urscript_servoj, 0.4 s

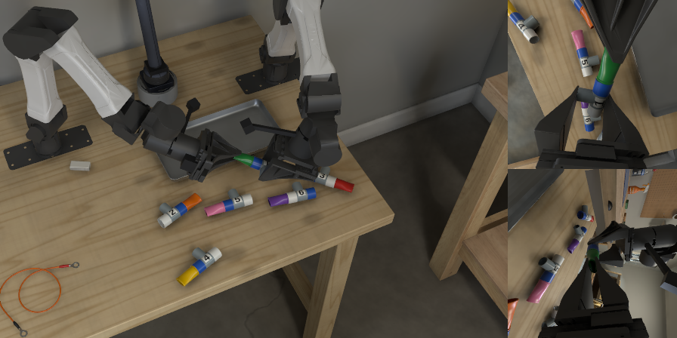R joints 39 4 135 -26 73 72, 348 50 922, 50 78 -38, 4 41 91, 12. L joints 16 26 84 69 68 75, 396 96 899, -8 -36 -93, -86 49 -12, 45. Camera 1245 -395 2139, -54 30 -78, 44 90 4
servoj([0.6837, 0.0647, 2.3627, -0.4516, 1.2746, 1.2562]) # right
rq_move(215) # right
servoj([0.2823, 0.4486, 1.4683, 1.1981, 1.1931, 1.3155]) # left
rq_move(102) # left

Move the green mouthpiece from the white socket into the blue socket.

servoj([0.6838, 0.0646, 2.3629, -0.4517, 1.2746, 1.2586]) # right
rq_move(141) # right
servoj([0.2823, 0.4485, 1.4685, 1.1935, 1.1930, 1.3225]) # left
rq_move(118) # left
